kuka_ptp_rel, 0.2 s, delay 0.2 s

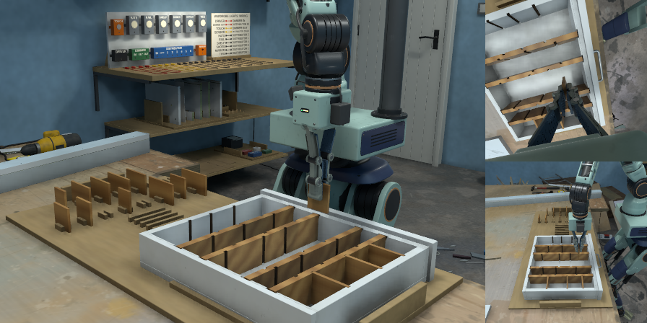R joints 0 31 46 115 -30 47 -26, 371 259 939, -1 0 -100, -100 2 1, 5. Torso joints 369. Base. Camera 1201 867 1268, -69 -67 -26, -70 72 1

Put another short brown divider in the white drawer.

PTP_REL {A1 -3.24, A2 2.41, A3 -0.96, A4 -3.50, A5 -0.77, A6 1.23, A7 1.52}
GRIP(0.0)
